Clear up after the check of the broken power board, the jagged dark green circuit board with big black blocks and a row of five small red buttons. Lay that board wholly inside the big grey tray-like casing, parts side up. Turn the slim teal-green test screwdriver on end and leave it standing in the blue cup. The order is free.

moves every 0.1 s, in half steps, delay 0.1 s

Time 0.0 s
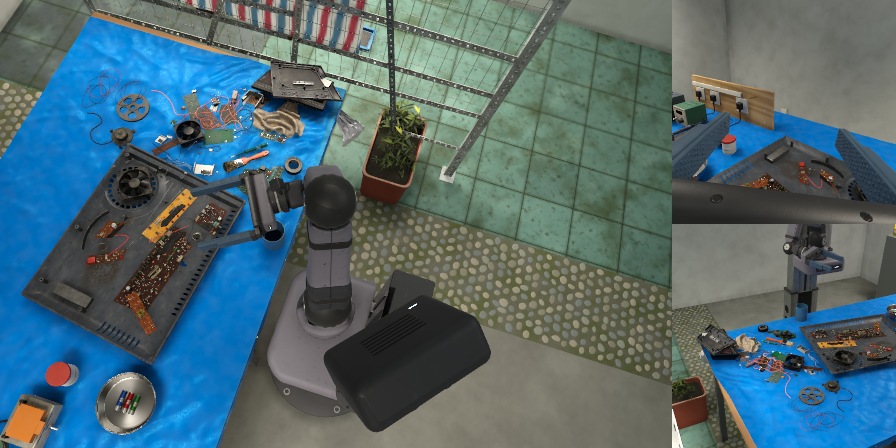C570 R441765346404512476477511597128e513689328

hold
R500504500
R500516500e500516500
R500532500e499534498
R500546500e501544502
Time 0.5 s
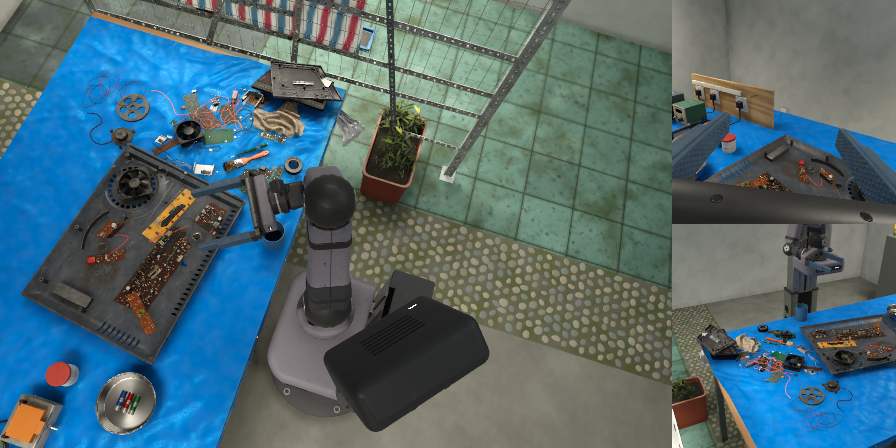C570 R441767346404512476477510597128e513690328

R500552500e499548511
R500548500e500544506
R500542500e501540502
R499538498e499538498
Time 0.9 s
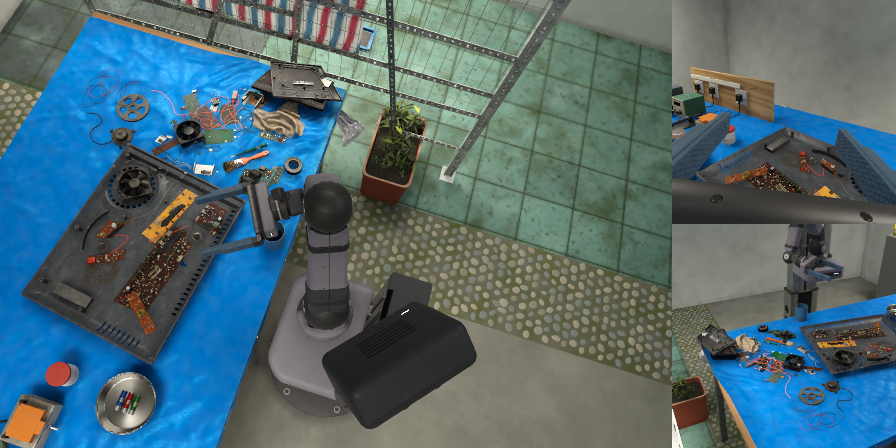C570 R441778346404512476477511597128e512700329

R500538500e499538498
R500538500e499540498
R500538500e501538496
R500530500e501536487
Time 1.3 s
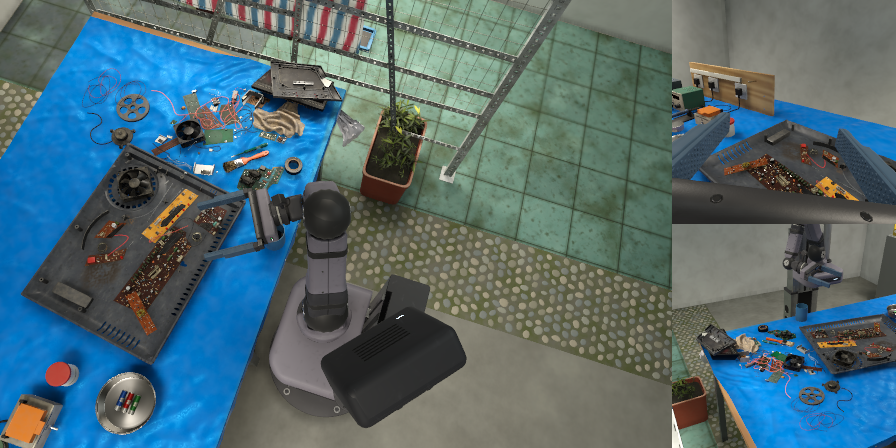C570 R441788346404512476477510597128e512711329

R500516500e501522487
hold
hold
hold
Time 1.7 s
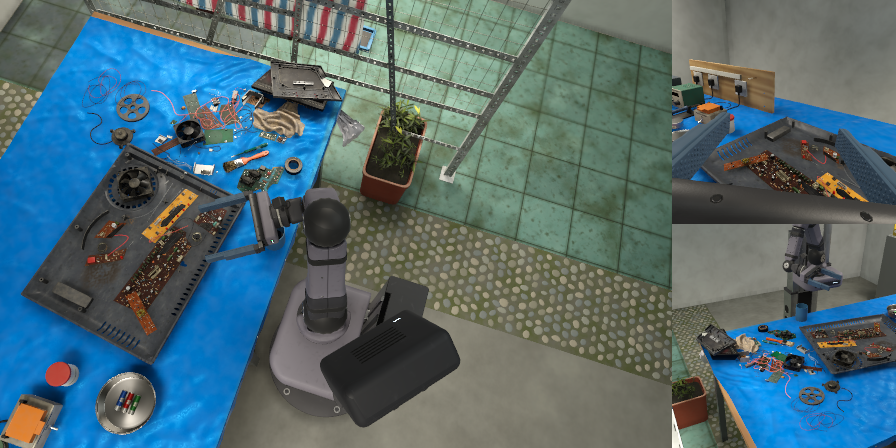C570 R441789346404512476477510597128e513714327

hold
R504508515501500496500
R512516534502500491500
R521526559504500486500
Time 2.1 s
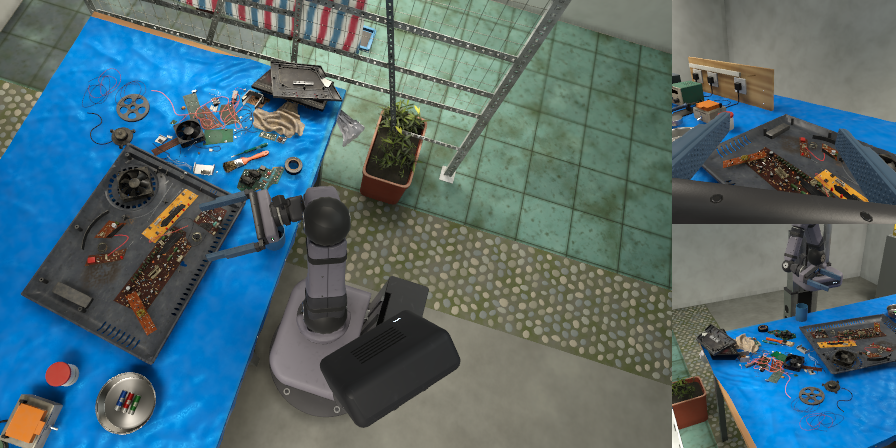C570 R441791349404514476478510597128e513714328

R529536579505502482500
R533540593506502477500
R536542596506502477488
R536542596506502477500
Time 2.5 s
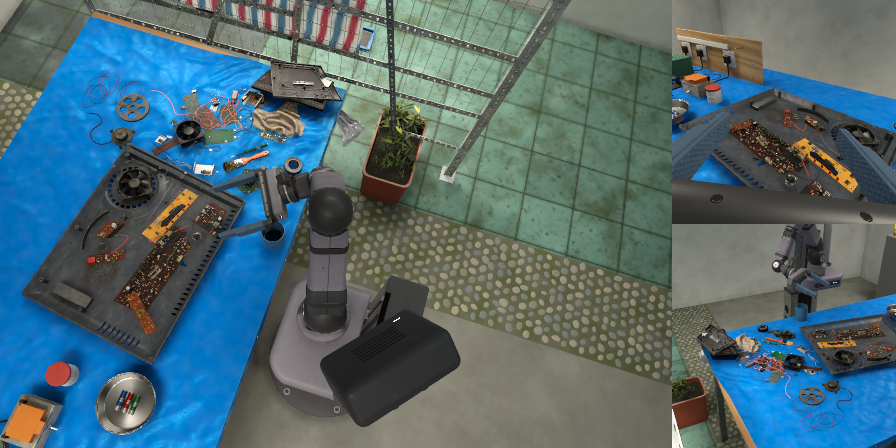C570 R448798366407528477479510597128e514717334

R536542596506504477480
R536540596507504479500
R538540597507504481488
R538540597506502484500
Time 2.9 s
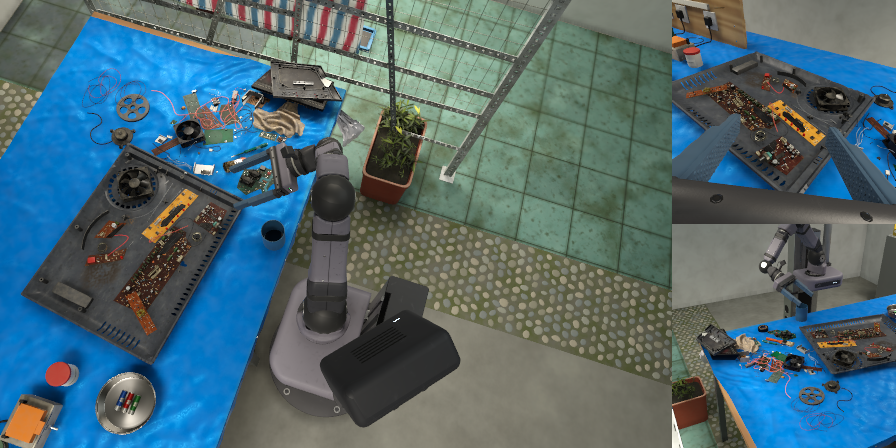C570 R456807387412544480482509598093e516723344

R536540596506504484488
R536540596506504484500
R538540595506504486488
R538540597508506485500
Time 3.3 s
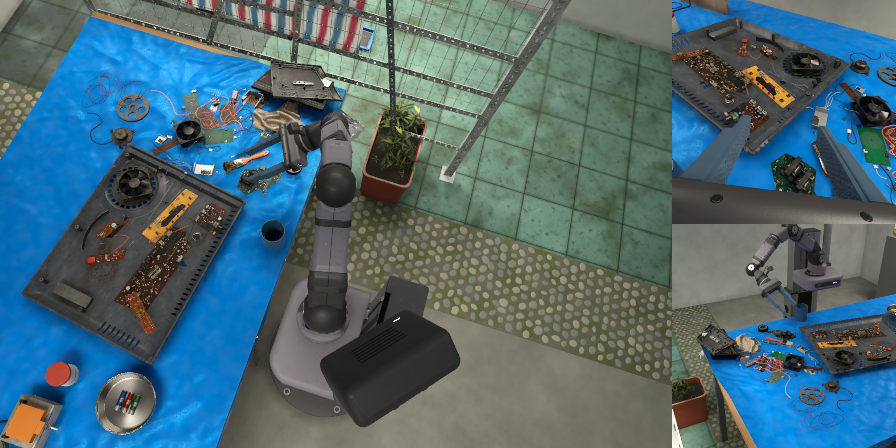C570 R464816408418555483485507599069e518734355

R536542596508506485488
R533542593508506485500
R531542587506506486500
R524540576507506488500
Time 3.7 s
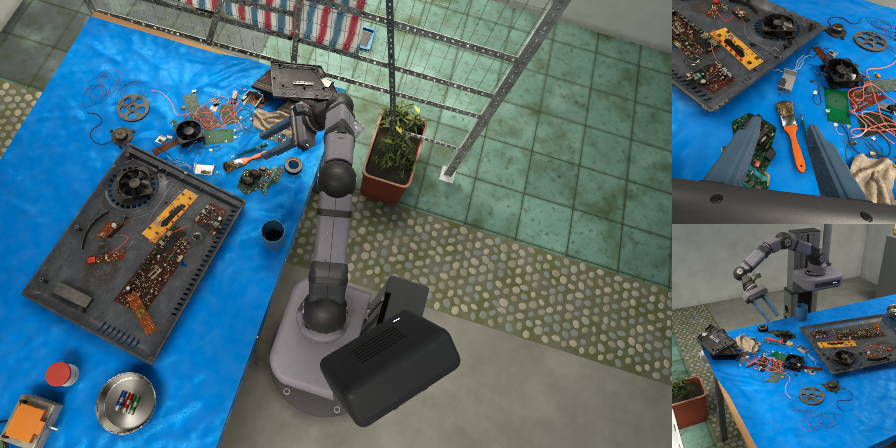C570 R472825429424564489489504599056e520749365

R518536562507506488500
R508528543505504490500
R503518526505502495500
R501510512
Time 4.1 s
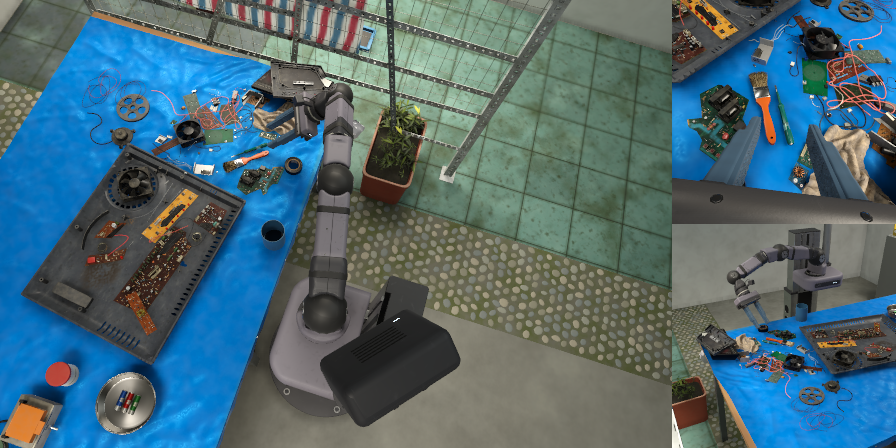C570 R475833440429570493492501600056e520764371

hold
hold
R498512507501502498469
R495528512500502494500
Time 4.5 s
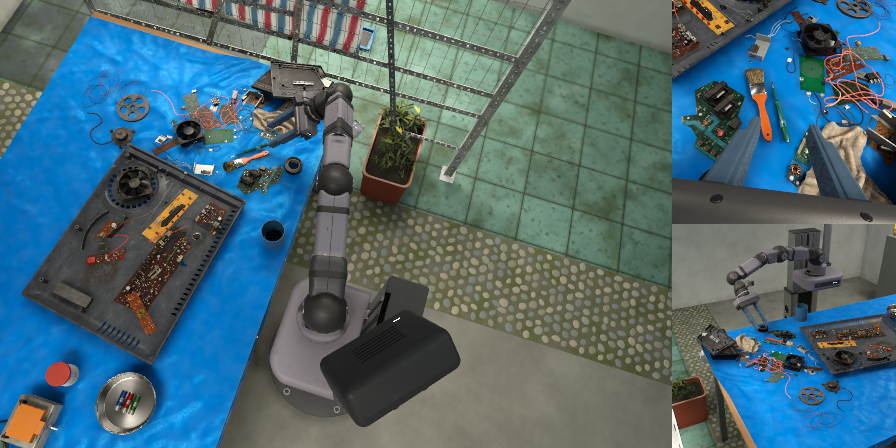C570 R476834441430571495492500600053e520766371

R484546509500500492500
R473558506502500491500
R468554503502502493500
R471542500
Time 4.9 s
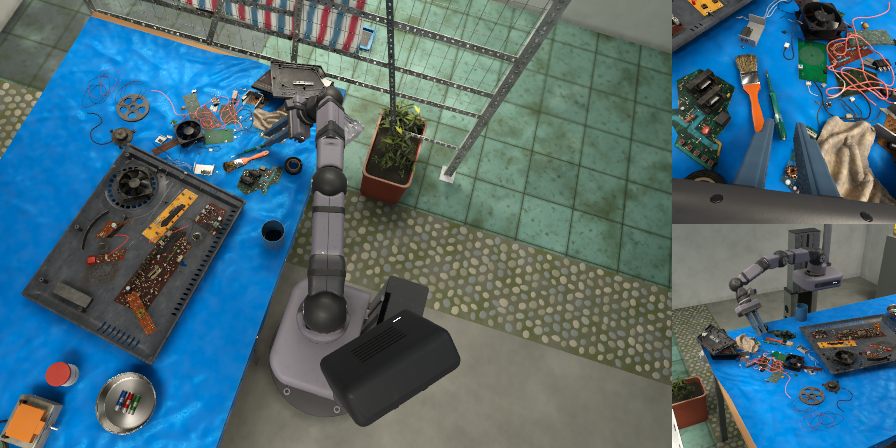C570 R471844443434575495493500600025e517772372

R477530498
R483520499
R489512499
R496506499
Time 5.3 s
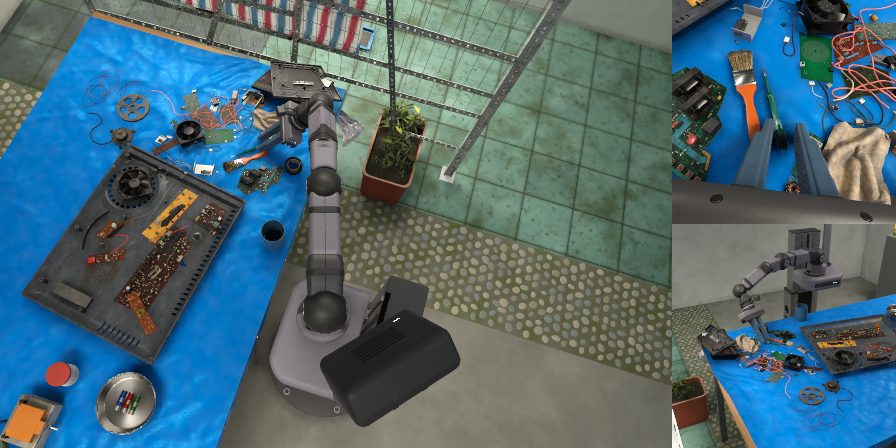C570 R467850443435575496493500600025e514774373

R498502501
hold
hold
R500500500500500500475
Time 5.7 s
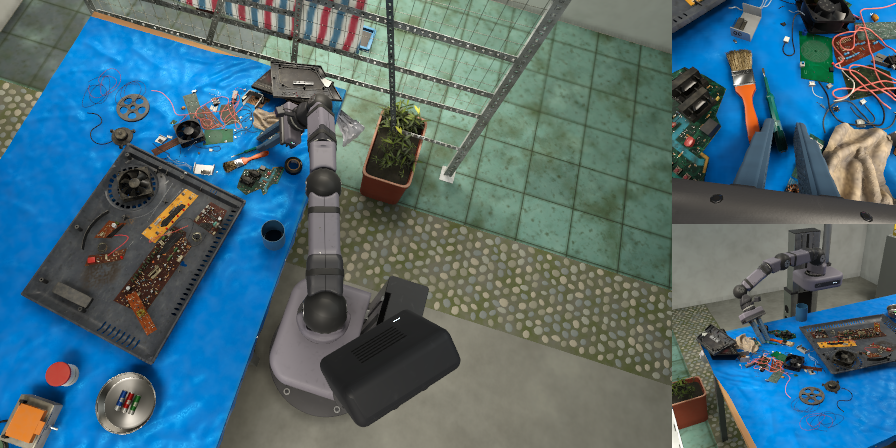C570 R466851443435575496493499600025e514774373

hold
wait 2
R500500500
R500494500
R500482500
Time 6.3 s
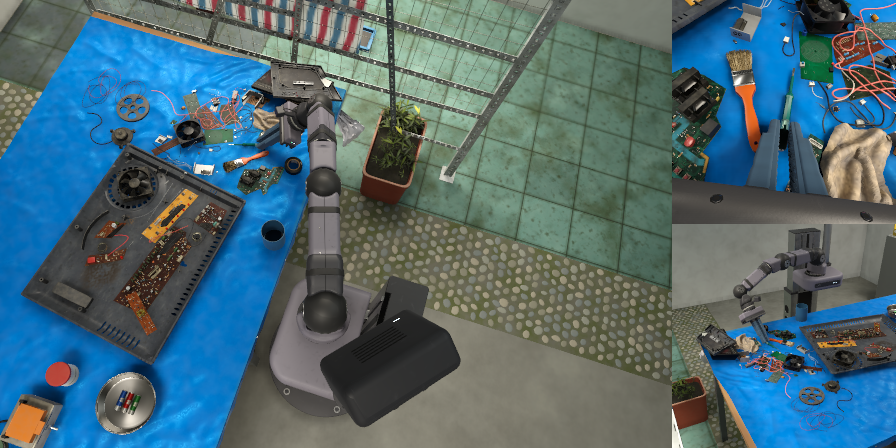C570 R466850443435575496493500600011e514774373

R500462500
R500446500
R500450500
R500464500
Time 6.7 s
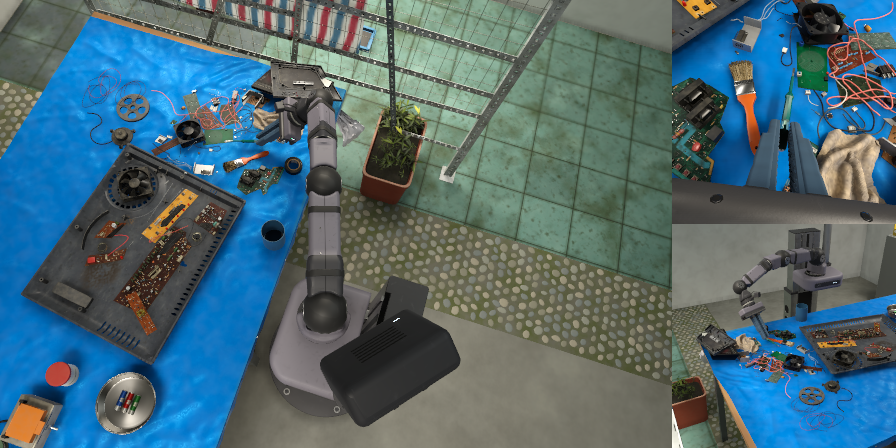C570 R466843443435575496494499600011e514769372

R500482500498498501500
hold
hold
hold
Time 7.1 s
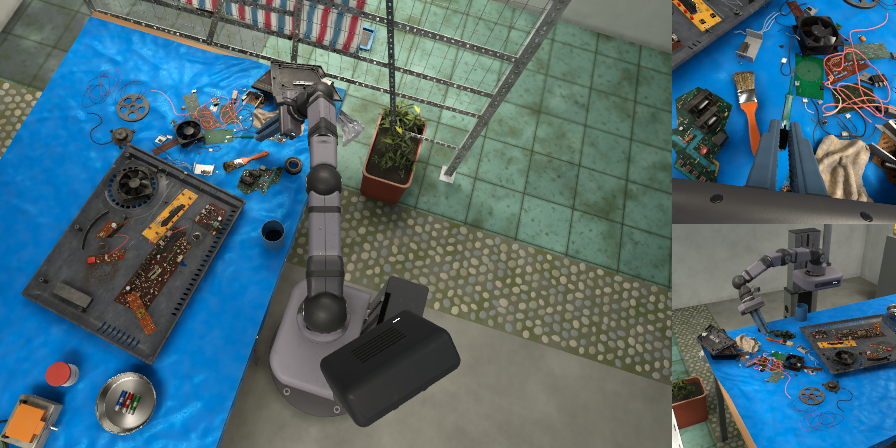C570 R466838443435576495493500600011e514768372

R500494500504500499500
R499488498508500498500
R497480497513500496500
R498476492519498495500
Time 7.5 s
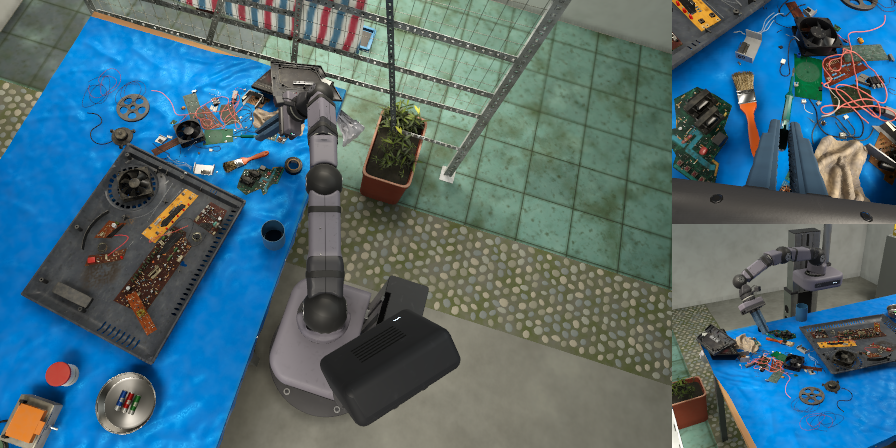C570 R466836443435576498493496600011e513760370

R499474488523498493500
R498476484526498490500
R498480478528500488500
R499482475530500487500
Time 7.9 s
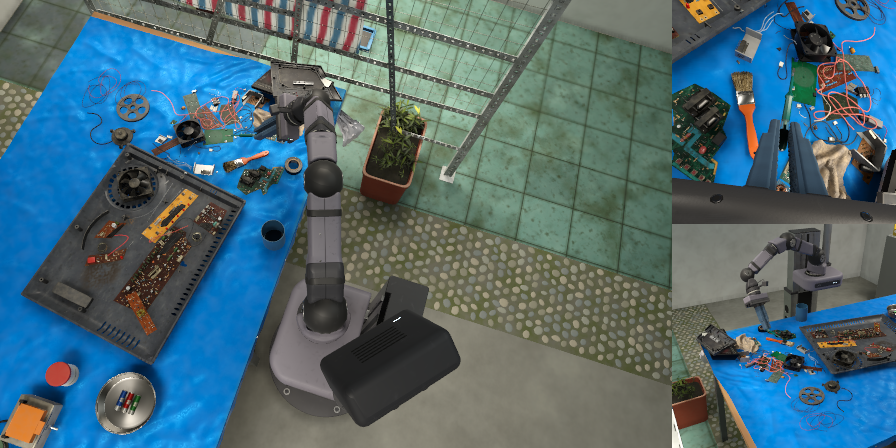C570 R465832441439578510491480598011e512746363

R502484470531500485500
R502486464532500482500
R503486460533502478500
R504484455534502474500
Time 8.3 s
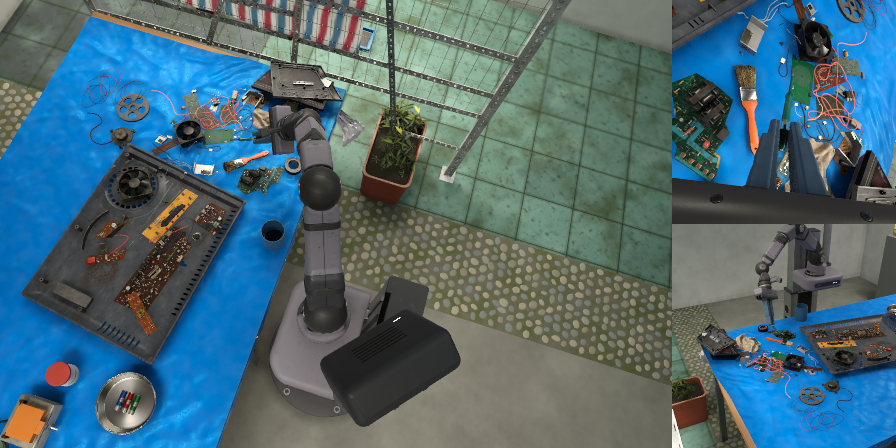C570 R465827434449579533488455589011e509725346

R505484453533502470500
R509484450531504468500
R509486452526504468500
R510486454522502467500
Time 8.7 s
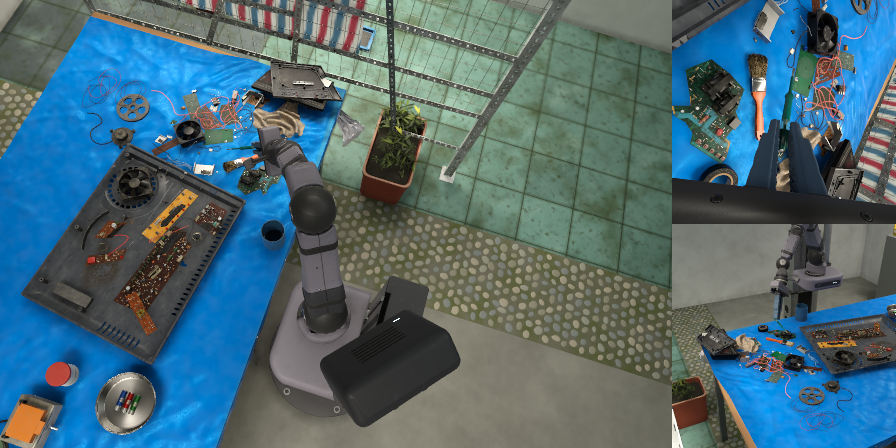C570 R466824425465578552480440577011e506717333

R510486455518502468500
R512484453514502469500
R514482448513504465500
R515480444510504462500
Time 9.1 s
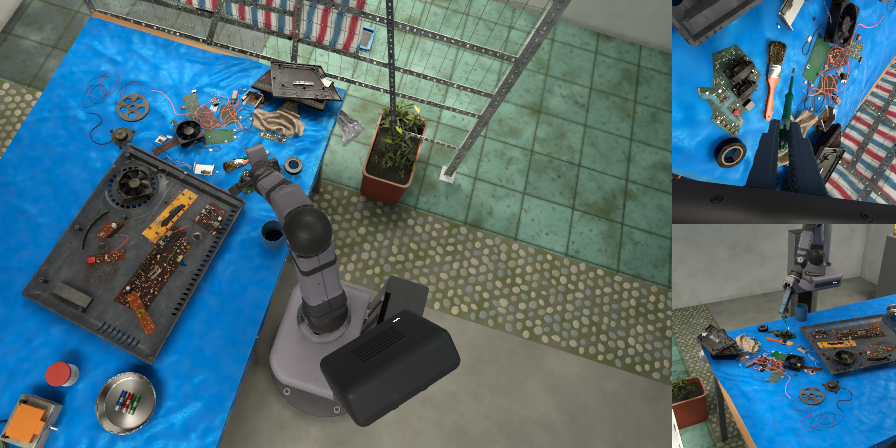C570 R468820415484576563466436568011e504712321

R514476440507504460500
R517474435505504459500
R518470430502504458500
R518470424498504457500
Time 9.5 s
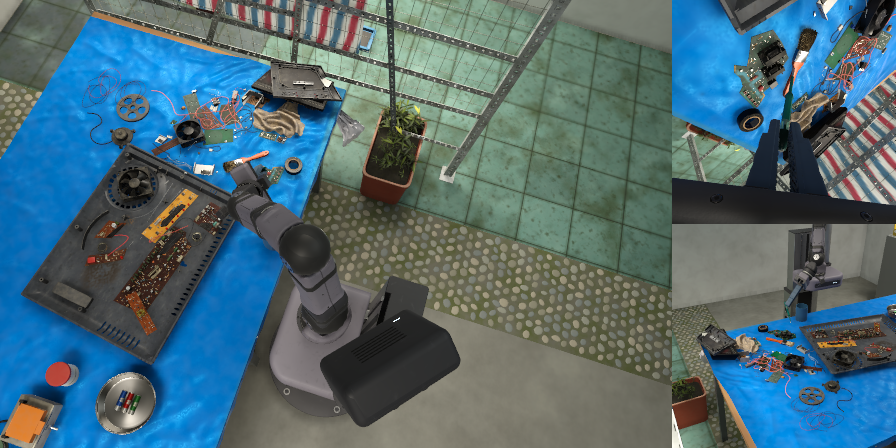C570 R471815401508572569449444565011e503710312

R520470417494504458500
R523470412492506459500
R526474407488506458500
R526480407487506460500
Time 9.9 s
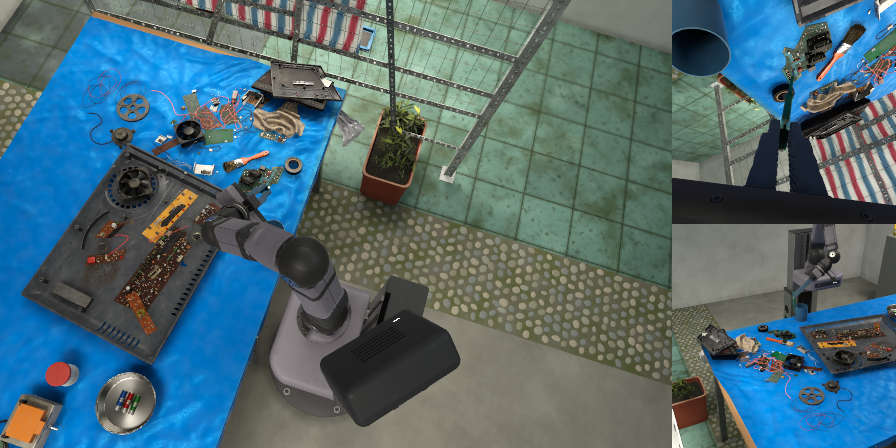C570 R476808383532568566436464568011e502709306

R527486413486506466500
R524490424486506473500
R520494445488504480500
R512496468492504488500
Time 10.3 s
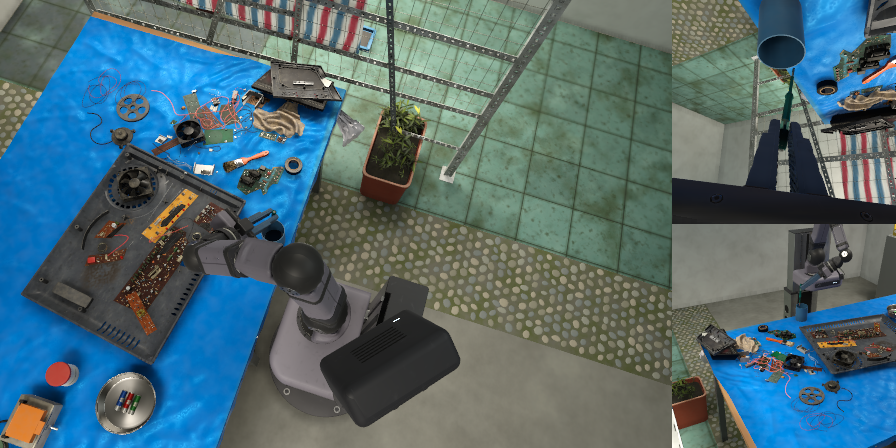C570 R482805363551563558432489572011e500710303

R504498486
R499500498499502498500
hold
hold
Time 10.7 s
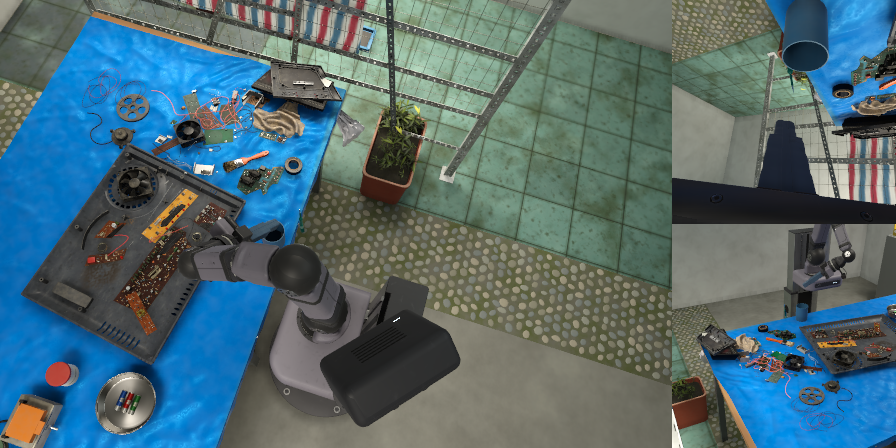C570 R484804359556562555433495574000e499710303

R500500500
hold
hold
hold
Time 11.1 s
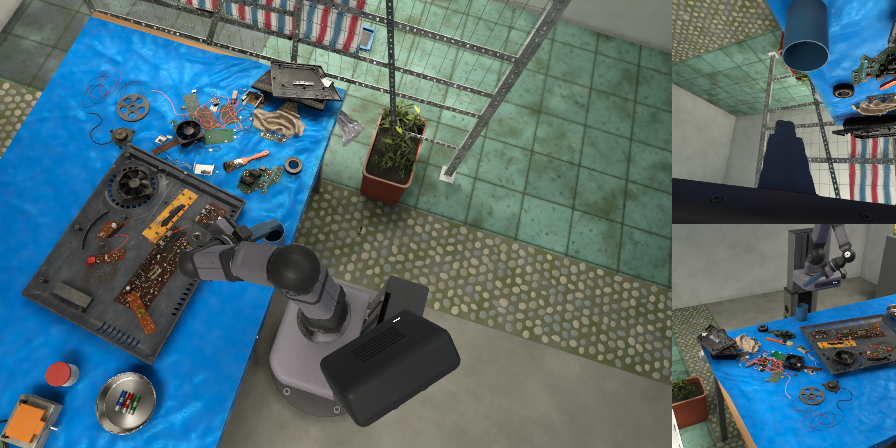C570 R484804359556562555433495574000e499710303

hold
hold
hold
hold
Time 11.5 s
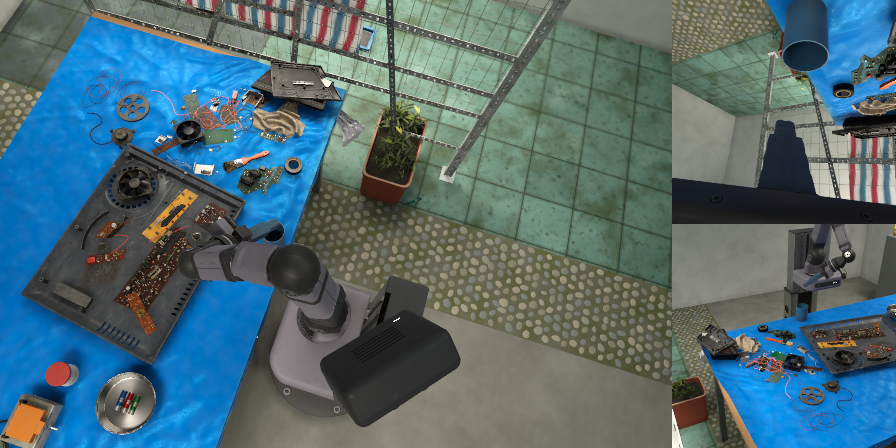C570 R484804359556562555433495574000e499710303

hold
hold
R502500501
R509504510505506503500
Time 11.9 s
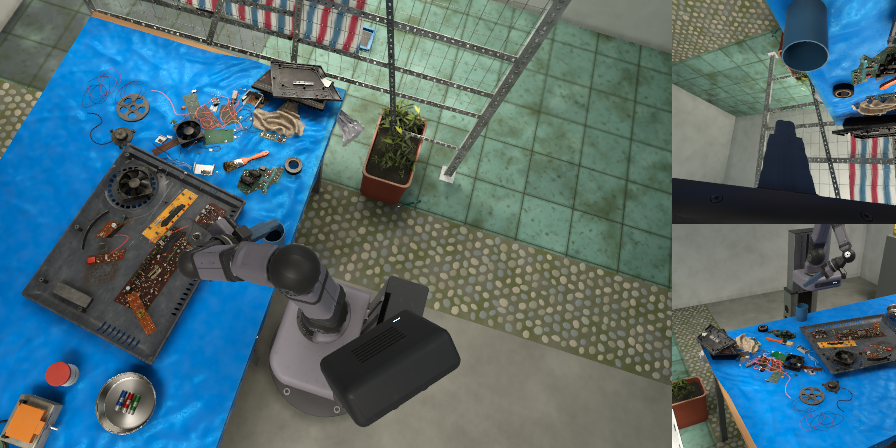C570 R484804359556562555433495574000e499710303

R521508521511512509500
R537514535517520516500
R553520547523528521500
R562524555528532525500
